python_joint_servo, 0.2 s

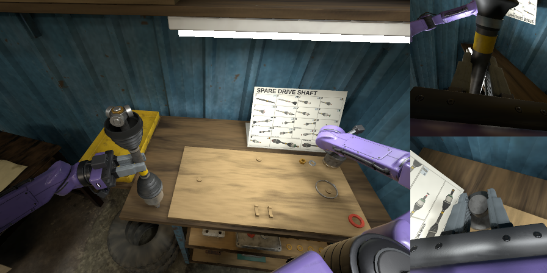R joints 96 96 59 86 -121 -79 -54, 366 -776 117, 1 -76 -65, -100 -1 0, 30. L joints 83 47 80 94 23 -61 -93, 493 7 290, -16 -99 0, 99 -16 0, 25. Torso joints 835. Base. Head -23 45. Camera 128 -36 713, 65 -28 -71, -40 -92 0
right.servo_j([1.669, 1.670, 1.037, 1.509, -2.115, -1.382, -0.937])
right.gripper.move(0.030)
left.servo_j([1.449, 0.815, 1.391, 1.640, 0.400, -1.066, -1.624])
left.gripper.move(0.025)
torso.move(0.835)
base.move(0.000, 0.000, 0.000)
head.move(-0.409, 0.785)

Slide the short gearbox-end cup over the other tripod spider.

right.servo_j([1.721, 1.704, 1.104, 1.625, -2.078, -1.516, -0.965])
right.gripper.move(0.019)
left.servo_j([1.441, 0.819, 1.397, 1.643, 0.408, -1.071, -1.634])
left.gripper.move(0.015)
head.move(-0.407, 0.785)
